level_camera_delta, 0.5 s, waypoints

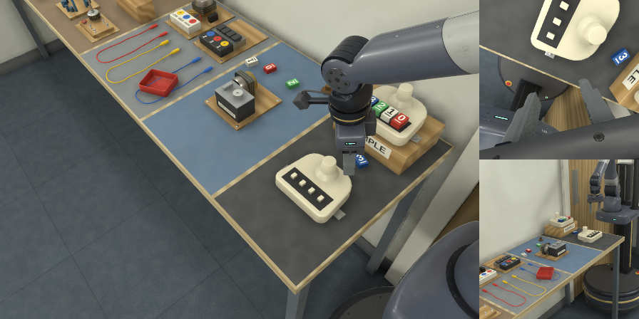R 177 595 464, 14 99 -3, 13 1 99, 50. Base. Camera 790, -5 78 62, 100 6 0

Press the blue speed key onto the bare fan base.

R558564617501467493500
